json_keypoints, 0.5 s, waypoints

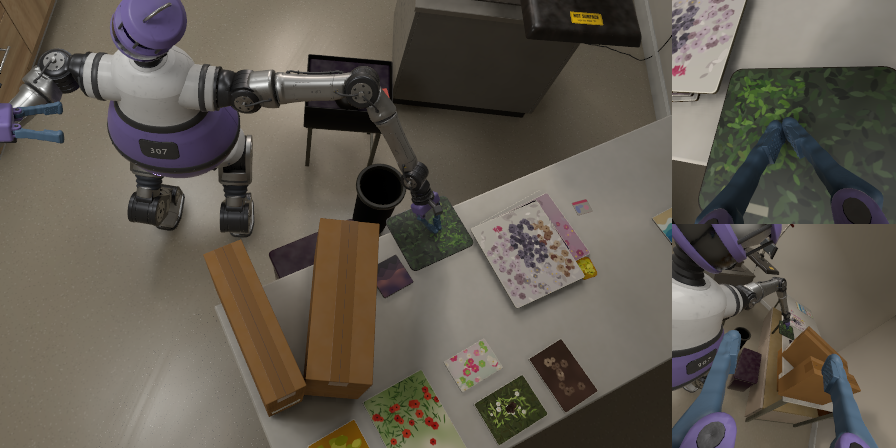R 348 -114 540, -29 92 -25, 86 37 35, 100. L 279 879 21, 45 49 -75, 74 -67 0, 0. Camera 1030 466 1671, -40 5 -91, -7 99 9
{"right": {"points": [383.3, -224.7, 570.1, 296.3, -136.4, 518.7, 399.5, -91.9, 560.8]}, "left": {"points": [225.4, 819.8, 110.8, 286.7, 871.9, 21.2, 271.9, 885.4, 21.1]}}

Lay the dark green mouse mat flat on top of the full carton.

{"right": {"points": [383.5, -223.7, 570.3, 296.6, -135.3, 518.9, 399.8, -90.8, 560.9]}, "left": {"points": [215.1, 814.4, 105.5, 275.1, 865.2, 14.3, 260.2, 878.8, 14.3]}}
